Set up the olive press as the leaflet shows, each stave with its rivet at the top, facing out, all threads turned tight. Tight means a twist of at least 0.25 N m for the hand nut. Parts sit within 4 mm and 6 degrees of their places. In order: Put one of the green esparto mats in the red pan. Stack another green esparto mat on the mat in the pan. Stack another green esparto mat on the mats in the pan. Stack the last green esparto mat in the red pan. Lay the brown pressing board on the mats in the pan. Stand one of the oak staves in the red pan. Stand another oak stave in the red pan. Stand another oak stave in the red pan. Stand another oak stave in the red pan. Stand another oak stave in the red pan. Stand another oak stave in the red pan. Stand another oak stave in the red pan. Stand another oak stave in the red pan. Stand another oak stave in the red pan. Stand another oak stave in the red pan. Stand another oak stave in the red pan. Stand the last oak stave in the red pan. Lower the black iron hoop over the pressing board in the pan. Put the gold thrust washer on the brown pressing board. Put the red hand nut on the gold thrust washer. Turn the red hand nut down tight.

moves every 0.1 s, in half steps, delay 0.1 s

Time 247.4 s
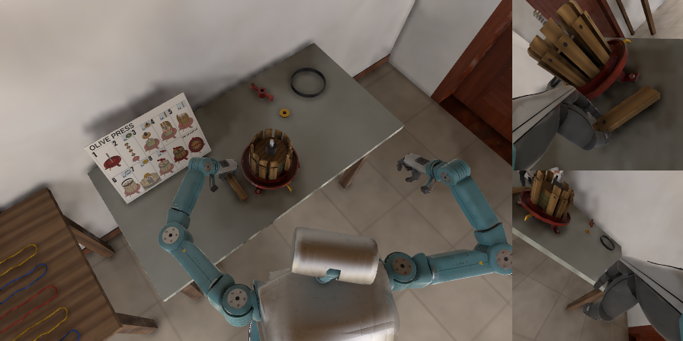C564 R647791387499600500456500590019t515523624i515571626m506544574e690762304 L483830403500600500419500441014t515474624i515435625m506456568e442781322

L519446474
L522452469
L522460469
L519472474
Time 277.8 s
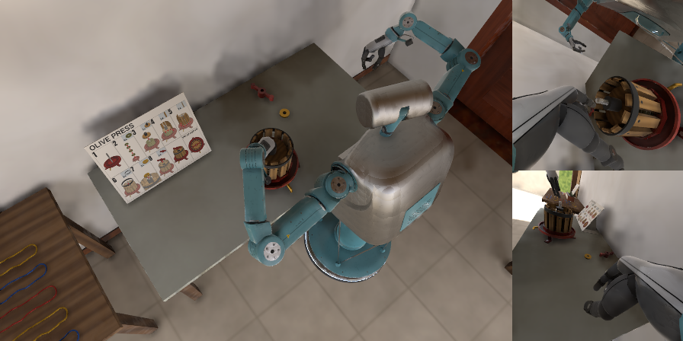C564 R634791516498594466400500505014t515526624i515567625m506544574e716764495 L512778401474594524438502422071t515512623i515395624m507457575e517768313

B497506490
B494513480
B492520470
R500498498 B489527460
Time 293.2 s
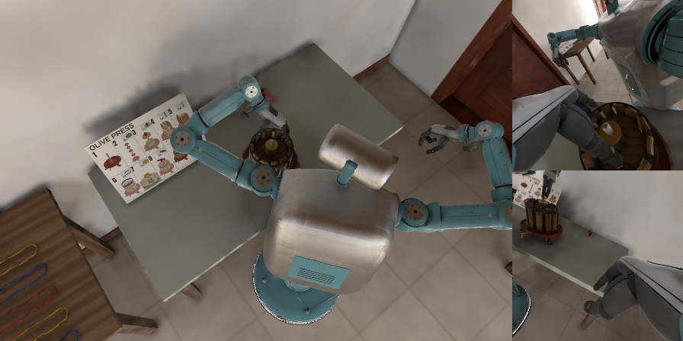C564 R673790415472594481442500582014t515526624i515567625m506544574e708763338 L525779419492596475401496515084t515509624i520397625m504421623e449760405

Lm500491499
hold
L499500506500498498500t500492501i500502500m500504500
L498502529502492498500t500486501i500507500m500512500
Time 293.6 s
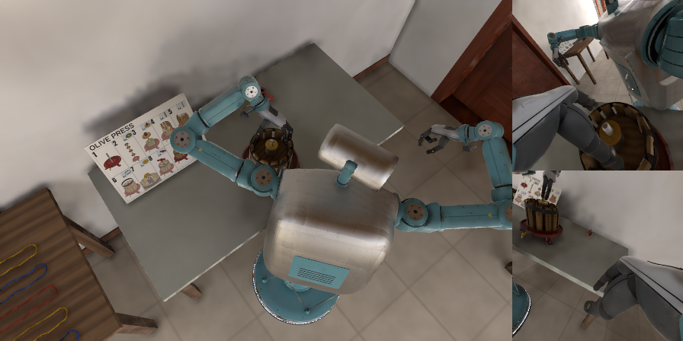C564 R673790415472594481442500582014t515526624i515567625m506544574e708763338 L525779419492596475401496515096t515512623i521398625m504395625e449760405

L495504556504484499500t500485501i500508500m500512500
L493510585506478499500t500487500i500507499m500512500
L493514604508472498500t500494500i500508499m500505500
L491520612508468500500t500496500i500502499m500505500
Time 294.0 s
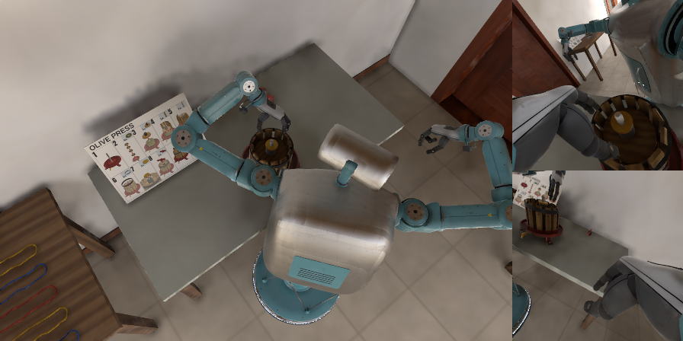C564 R673790415472594481442500582014t515526624i515567625m506544574e708763338 L524780430496597476400497505073t515496624i521408626m504408625e450761406

L491524614508468500500i501504500m500504500
L493528612510468500500t500496500i500501500m500501500e515498523
L493530612511468502500t500499500i500501500m500501500e517496525
L492532610511468502500t500499500i500501500m500501500
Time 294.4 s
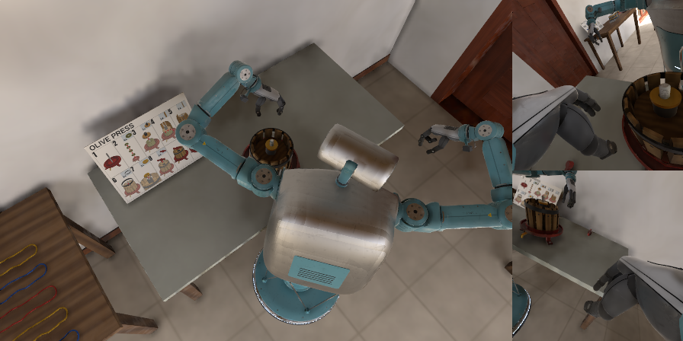C564 R673791415472594481442500582014t515526624i515567625m506544574e708763338 L523785454501598480402498482063t515492624i521413625m504414625e453761412

L492538610511468502500t500501500i500502500
L492542608511468502500
L494546608511468502500
L495550605509468502500
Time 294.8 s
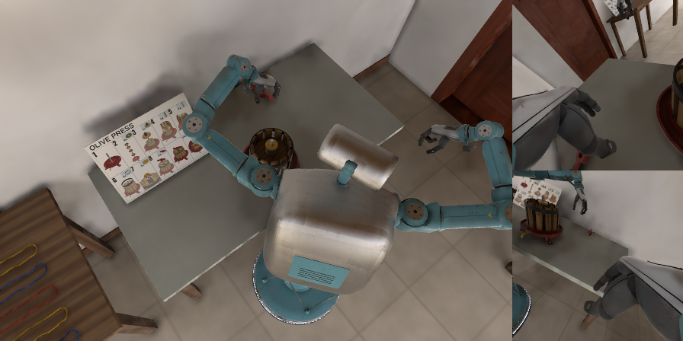C564 R673790415472594481442500582014t515526624i515567625m506544574e708764338 L521794480504599488409498457062t515491624i521415625m504414625e460763420

L494556601509468504500e534506534
L494560599509468504500
L495566595511468504500
L496574589509468504500
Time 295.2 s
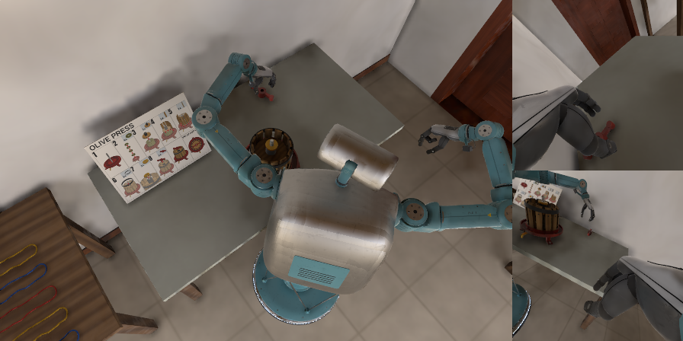C564 R673790415472594481442500582014t515526624i515567625m506544574e708764338 L519806501503600494422499438062t515491624i521415625m504414625e468765428

L496574580509470504500
L498564562507476505500
L500546539505482505500
L500524518505490503500
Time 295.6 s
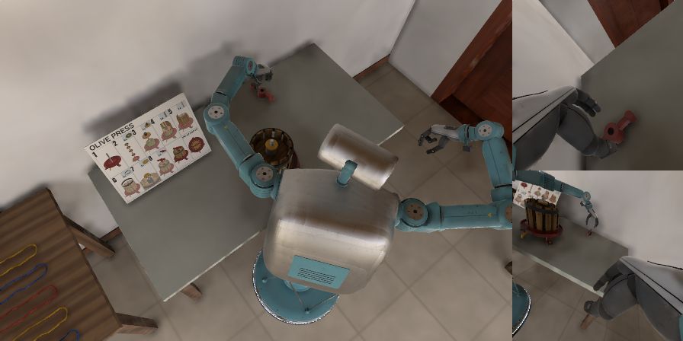C564 R673791415472594480442500582014t515526624i515567625m506544574e708764338 L518821516501600498435499424062t515491624i521415625m504414625e476770433

hold
hold
hold
L500514500t500496500i500504500m500504500
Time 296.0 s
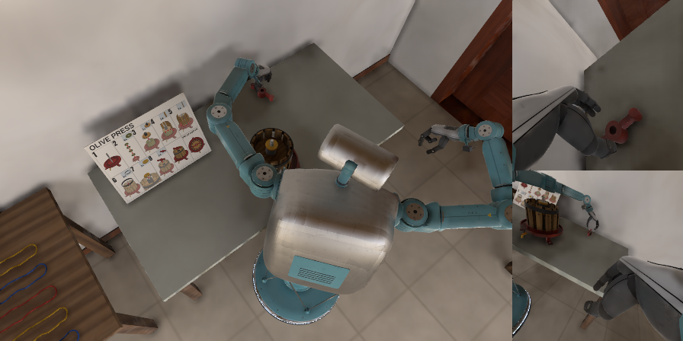C564 R673790415472594481442500582014t515526624i515567625m506544574e708764338 L518822518500600500437500422062t515491624i521415625m504414625e476770434

L500532500i500502500m500501500
L502548500t500489500i500507500m500504500e507514505
L502552502t500499500i500501500m500501500
L500542500t500493500i500506500m500504500
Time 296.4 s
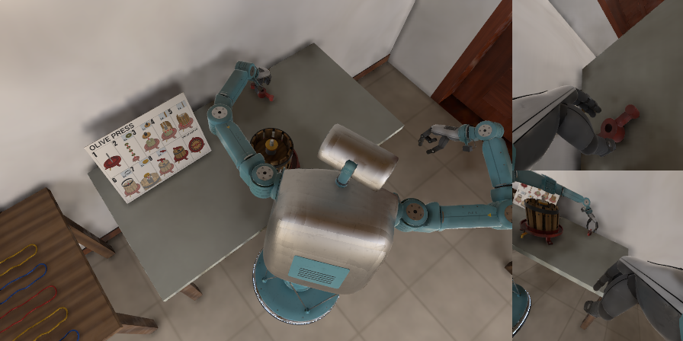C564 R673790415472594481442500582014t515526624i515567625m506544574e708764338 L518828517500600500437500422054t515486624i521418625m504417625e477772434

L500528500t500504500i500499500m500501500
L500512500t500503500
hold
L500500500
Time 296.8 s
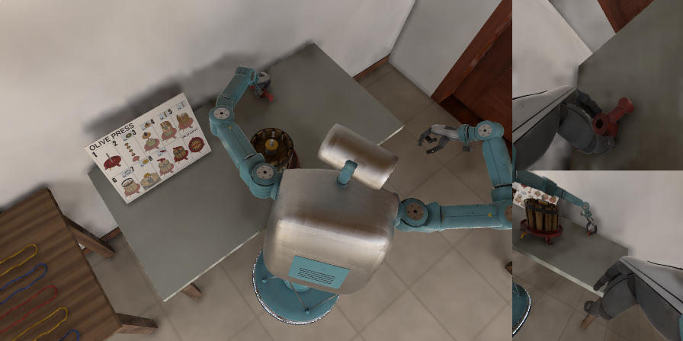C564 R673791415472594481442500582014t515526624i515567625m506544574e708764338 L518835518500600500437500422052t515486624i521420625m504419625e478775434

Lt500497500i500503500m500503500
Lt500491500i500509500m500508500
Lt500488500i500512500m500512500
Lt500489500i500511500m500511500
Lt500495499i500503499m500501499
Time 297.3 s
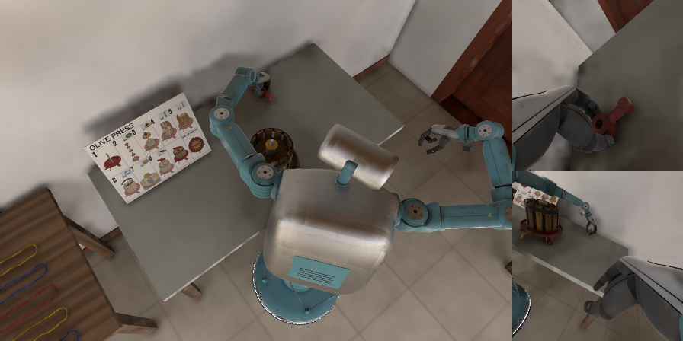C564 R673790415472594481442500582014t515526624i515567625m506544574e708764338 L518835518500600500437500422036t515480625i521429626m504429625e478775434

Lt501485496i500508497m500501498
Lt502474492i499514495m500504497
Li499515496m500506498
Lt503473492i499519495m500509498
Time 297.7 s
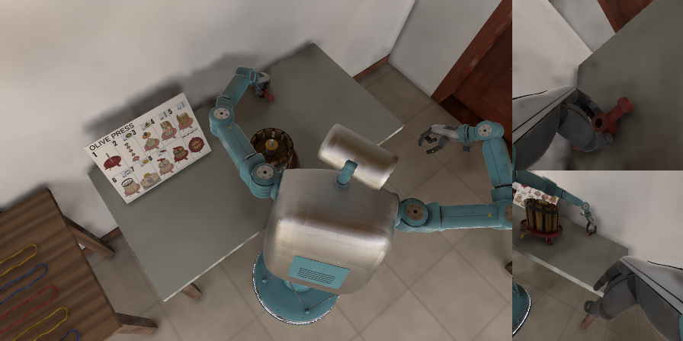C564 R673791415472594480442500582014t515526624i515567625m506544574e708764338 L518835518500600500437500422032t515476624i521429625m504429624e478775434

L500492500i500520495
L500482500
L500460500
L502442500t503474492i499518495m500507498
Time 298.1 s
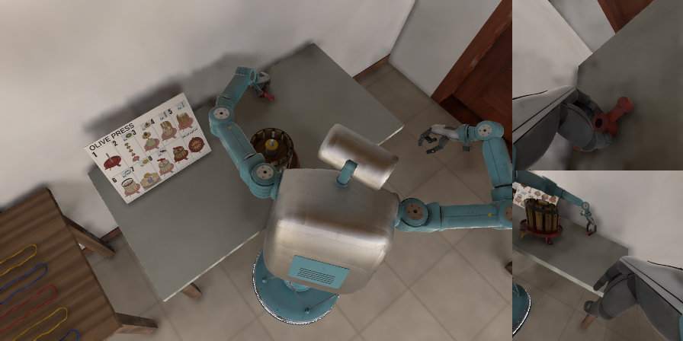C564 R673791415472594480442500582014t515526624i515567625m506544574e708764338 L518833518500600500437500422032t515477624i522429625m504430625e477774434

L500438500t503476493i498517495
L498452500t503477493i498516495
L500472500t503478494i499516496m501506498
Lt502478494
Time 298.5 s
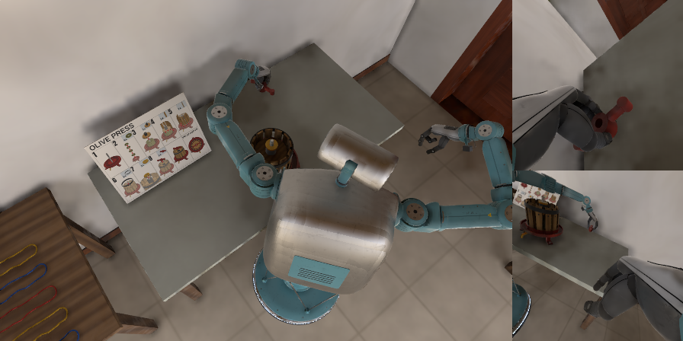C564 R673790415472594481442500582014t515526624i515567625m506544574e708764338 L518823518500600500437500422032t515477624i520429625m504430625e476770433

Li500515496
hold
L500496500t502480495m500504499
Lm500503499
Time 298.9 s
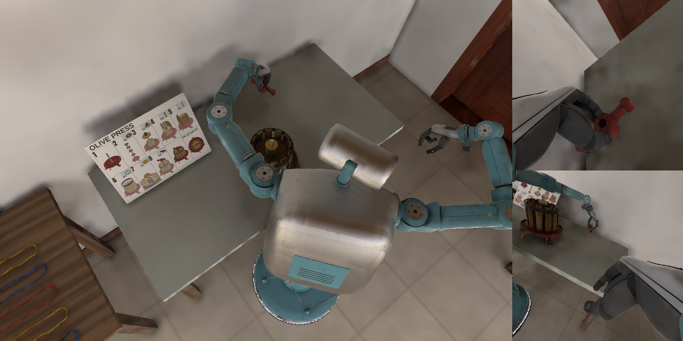C564 R673791415472594480442500582014t515526624i515567625m506544574e708764338 L518822518500600500437500422031t514476624i522429625m505432624e476770434

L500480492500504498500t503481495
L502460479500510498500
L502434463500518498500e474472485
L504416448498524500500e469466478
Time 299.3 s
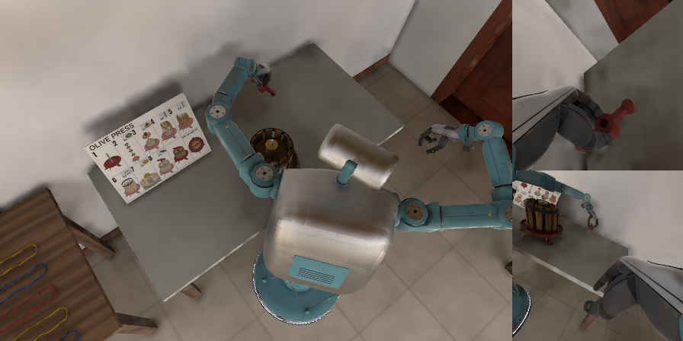C564 R673791415472594480442500582014t515526624i515567625m506544574e708764338 L519817515501600500433500426031t514476624i522429625m504432624e473767432

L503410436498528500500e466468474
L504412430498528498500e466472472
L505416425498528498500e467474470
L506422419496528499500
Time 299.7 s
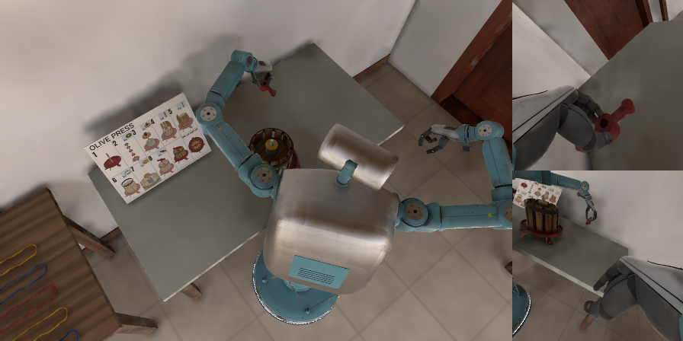C564 R673791415472594480442500582014t515526624i515567625m506544574e708764338 L519799501501600499420500440031t514476624i522429625m504432624e466761426

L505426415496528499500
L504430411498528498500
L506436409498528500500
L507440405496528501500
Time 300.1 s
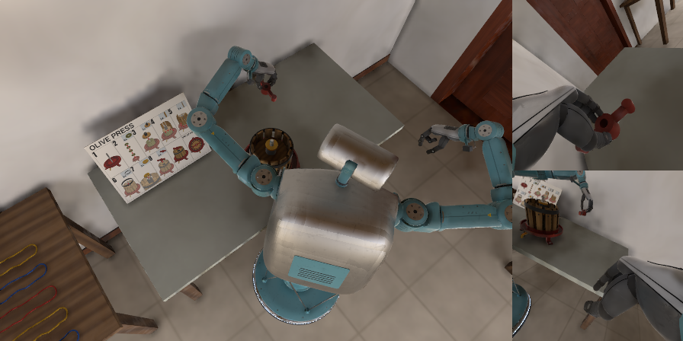C564 R673791415472594480442500582014t515526624i515567625m506544574e708764338 L520786486501600498411500455031t514476624i522429625m504432624e461759421

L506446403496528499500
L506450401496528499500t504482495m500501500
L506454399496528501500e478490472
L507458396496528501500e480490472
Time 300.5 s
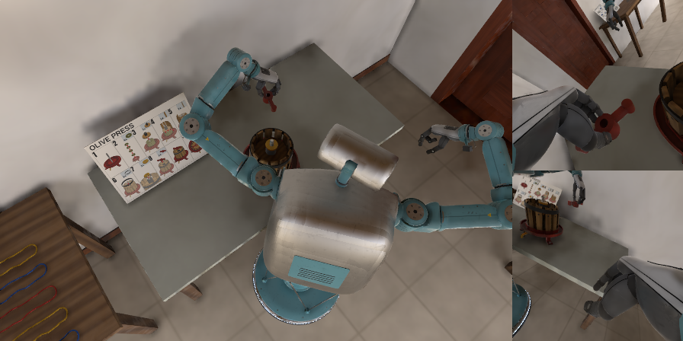C564 R673791415472594480442500582014t515526624i515567625m506544574e708764338 L522775466500600497404500474031t515476624i522429625m504432624e456758415

L509464394496526499500e484496471
L508472392496526499500t503481495m500502500e482500473
L506480392496528501500e485500475
L506486391496528501500
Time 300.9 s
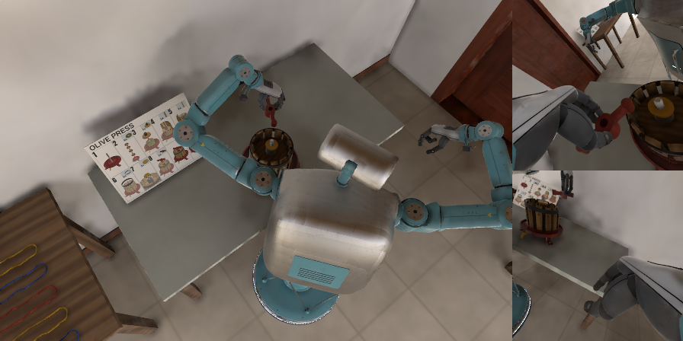C564 R673791415472594480442500582014t515526624i515567625m506544574e708764338 L523768444499600495400499493031t516476624i522429625m504432624e452757409

L507498396496526501500
L508510409496524501500
L506516440496516501500
L502518471
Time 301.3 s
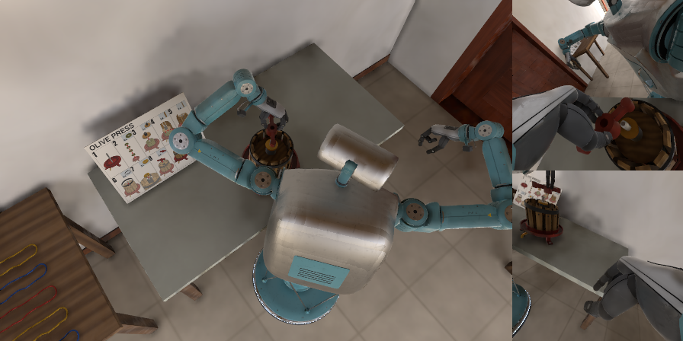C564 R673790415472594480442500582014t515526624i515567625m506544574e708764338 L525769421497600495401498513031t516476624i522429625m504432625e449758403

L500512492498502498500
hold
hold
hold
